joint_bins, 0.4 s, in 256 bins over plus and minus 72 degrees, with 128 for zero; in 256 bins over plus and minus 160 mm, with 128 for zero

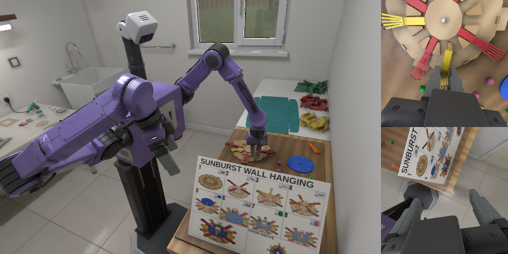R joints 149 69 72 117 -18 -118 51, 396 -245 405, 24 20 -95, 64 -77 0, 94. L joints 139 -4 -9 113 27 -34 105, 455 287 61, -1 0 -100, 89 45 -1, 19. Torso joints 713. Base. Camera 732 -595 791, -51 68 -52, 83 55 -9

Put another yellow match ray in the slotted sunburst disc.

128 128 128 128 128 128 128 255 127 129 127 129 130 129 131 0 128 128 128 128
